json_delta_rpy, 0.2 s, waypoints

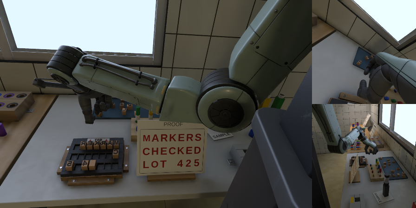R 231 484 67, -2 -5 -100, 100 9 -2, 9, tips 22 36 129, 23 77 131, 8 52 89, -13 48 79. Base. Camera -239 199 470, 83 14 -54, 22 -97 8

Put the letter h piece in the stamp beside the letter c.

{"arm": {"position": {"x": 35.6, "y": 13.4, "z": -4.0}, "rotation": {"roll": -5.5, "pitch": -1.1, "yaw": -4.9}, "thumb": {"thumb_x": -0.1, "thumb_y": 0.1, "thumb_z": 0.0}, "index": {"index_x": -0.4, "index_y": -0.1, "index_z": 0.0}, "middle": {"middle_x": 0.0, "middle_y": 0.1, "middle_z": 0.2}, "ring": {"ring_x": 0.0, "ring_y": 0.4, "ring_z": -0.7}}}
